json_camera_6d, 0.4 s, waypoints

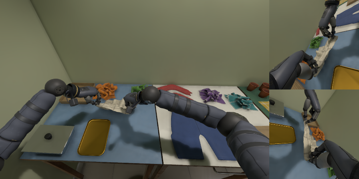R -26 110 624, -4 70 71, -70 -53 48, 0, tips 14 40 125, 25 49 125, 5 50 126, -10 43 56, -22 42 51. L -220 77 624, 6 69 73, -71 54 -45, 0, tips 16 -44 122, 23 -57 125, 5 -54 124, -10 -43 55, -22 -42 51. Base. Head 0 43. Camera 635, 0 -73 -68
{"right": {"position": [-0.026, 0.110, 0.624], "rotation": [-0.715, 0.481, -0.507, -0.698, -0.529, 0.482], "gripper": 0.000, "thumb": [0.014, 0.040, 0.125], "index": [0.025, 0.049, 0.125], "middle": [0.005, 0.050, 0.126], "ring": [-0.010, 0.043, 0.056], "little": [-0.022, 0.042, 0.051]}, "left": {"position": [-0.220, 0.077, 0.624], "rotation": [0.697, 0.490, -0.523, -0.714, 0.538, -0.448], "gripper": 0.000, "thumb": [0.016, -0.044, 0.122], "index": [0.023, -0.057, 0.125], "middle": [0.005, -0.054, 0.124], "ring": [-0.010, -0.043, 0.055], "little": [-0.022, -0.042, 0.051]}, "base": [0.000, 0.000, 0.000], "head": [0.009, 0.754]}

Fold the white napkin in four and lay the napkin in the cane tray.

{"right": {"position": [0.001, 0.086, 0.598], "rotation": [-0.716, 0.478, -0.510, -0.694, -0.566, 0.444], "gripper": 0.000, "thumb": [0.017, 0.063, 0.115], "index": [0.020, 0.037, 0.120], "middle": [0.005, 0.039, 0.120], "ring": [-0.010, 0.043, 0.055], "little": [-0.021, 0.042, 0.051]}, "left": {"position": [-0.196, 0.061, 0.599], "rotation": [0.698, 0.486, -0.525, -0.710, 0.566, -0.419], "gripper": 0.000, "thumb": [0.017, -0.058, 0.116], "index": [0.021, -0.048, 0.122], "middle": [0.006, -0.047, 0.121], "ring": [-0.010, -0.044, 0.055], "little": [-0.022, -0.042, 0.050]}, "base": [0.000, 0.000, 0.000], "head": [0.009, 0.754]}
